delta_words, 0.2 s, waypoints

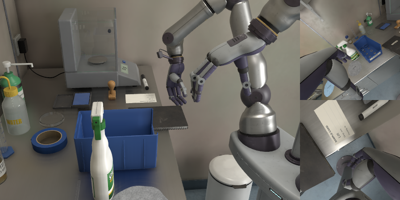R 137 628 1151, 37 50 -78, -29 86 41, 46, tips 17 20 137, 25 82 138, 6 83 138, -15 84 134. L 174 345 671, 0 100 0, 100 0 5, 106, tips 17 12 136, 28 -115 137, 5 -116 138, -18 -116 134. Camera 643, 1 48 87, 100 -1 0

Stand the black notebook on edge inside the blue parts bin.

R left 4 down 6 near 10 tipnear 9 cw 9 tipright 5 open 1t500500500i500500500m500500500r500500500 L right 0
